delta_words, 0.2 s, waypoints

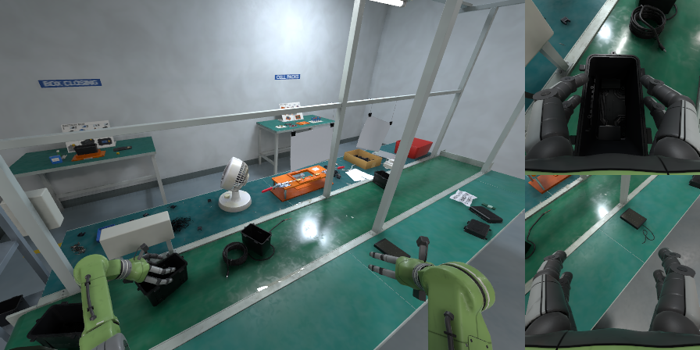R 403 522 407, 23 68 70, 95 0 -31, 126, tips 18 -74 147, 18 74 147, -18 74 147, -18 -74 147. L -395 711 555, 45 68 58, 79 0 -61, 74, tips 18 47 147, 18 -42 147, -18 -58 147, -18 59 147. Base. Head 16 28. Camera 1569, 0 47 88, 100 0 0

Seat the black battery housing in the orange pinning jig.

R right 0 tipaway 0t500500500i500500500m500500500r500500500 L up 1 near 1 tipaway 0 close 3t500498500i500503500m500504501r500497501 B500500500
